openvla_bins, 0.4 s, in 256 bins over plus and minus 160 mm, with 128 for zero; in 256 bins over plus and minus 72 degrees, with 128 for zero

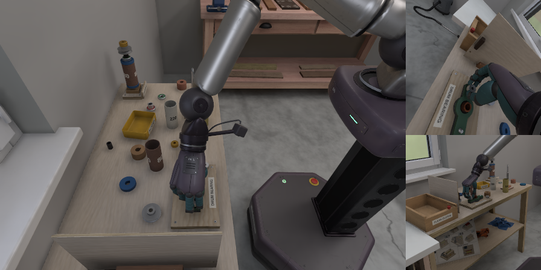R -16 161 569, -1 71 71, -13 70 -70, 15, tips 16 31 124, 24 59 125, 5 62 125, -10 42 57, -22 41 52. Base. Camera 572, 2 -71 -70

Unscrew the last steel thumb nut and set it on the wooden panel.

129 130 130 128 141 140 43 128 109 135 129 137 130 128 139 132 128 128 128 128 128 128 128 128 128
